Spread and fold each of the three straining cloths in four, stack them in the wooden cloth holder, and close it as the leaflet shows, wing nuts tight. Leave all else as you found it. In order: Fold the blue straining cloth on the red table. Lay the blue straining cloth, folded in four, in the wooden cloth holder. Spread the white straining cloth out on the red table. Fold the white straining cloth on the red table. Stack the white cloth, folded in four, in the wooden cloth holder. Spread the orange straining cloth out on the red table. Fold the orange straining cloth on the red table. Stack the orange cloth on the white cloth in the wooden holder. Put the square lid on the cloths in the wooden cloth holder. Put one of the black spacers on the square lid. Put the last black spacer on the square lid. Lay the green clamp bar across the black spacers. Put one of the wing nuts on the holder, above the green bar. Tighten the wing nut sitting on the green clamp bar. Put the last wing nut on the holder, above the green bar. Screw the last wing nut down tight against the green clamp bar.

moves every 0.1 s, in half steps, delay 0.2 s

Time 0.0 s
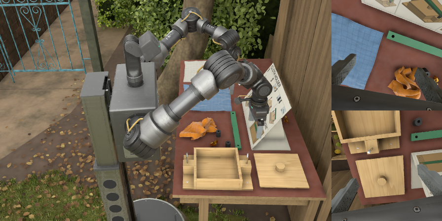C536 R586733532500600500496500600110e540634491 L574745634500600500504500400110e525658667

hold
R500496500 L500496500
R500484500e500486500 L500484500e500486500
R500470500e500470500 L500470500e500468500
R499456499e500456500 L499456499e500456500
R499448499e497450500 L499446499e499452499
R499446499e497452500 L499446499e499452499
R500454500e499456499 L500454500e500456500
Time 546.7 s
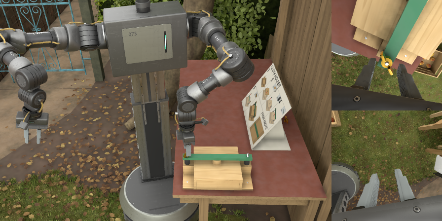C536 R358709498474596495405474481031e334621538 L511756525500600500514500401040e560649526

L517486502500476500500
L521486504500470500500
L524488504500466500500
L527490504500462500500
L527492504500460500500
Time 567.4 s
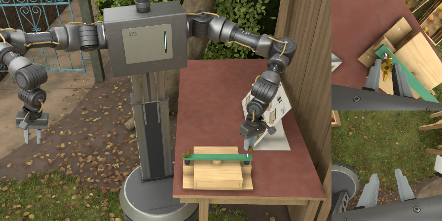C536 R358709498474596495405474481031e334621538 L578751520491599495415490448021e615662571

L500520500
L500516500
L500510500
L500504500
hold
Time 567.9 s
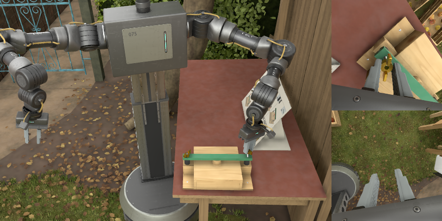C536 R358709498474596495405474481031e334621538 L578756520492600495415490449021e615665571

hold
L500502500
L500506500
L500510500
L500508500
hold
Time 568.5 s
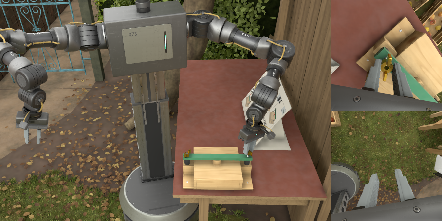C536 R358709498474596495405474481031e334621538 L578757520492600495415490449021e614665571

hold
L499500501
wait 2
L499502501
L499504501
L499506501
L499506501
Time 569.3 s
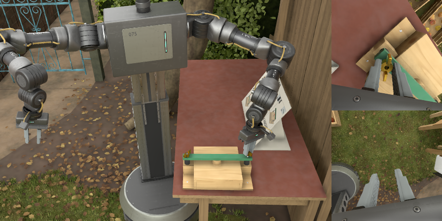C536 R358709498474596495405473481031e334621538 L578758520492600495415490449021e614666571

L499506501
L499506501
L499506501
L499504501
L499502501
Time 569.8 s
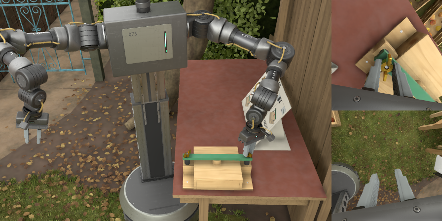C536 R358709498474596495405473481031e334621538 L578760520492600495415490449021e614667570

hold
hold
L499502501500500500513
hold
hold
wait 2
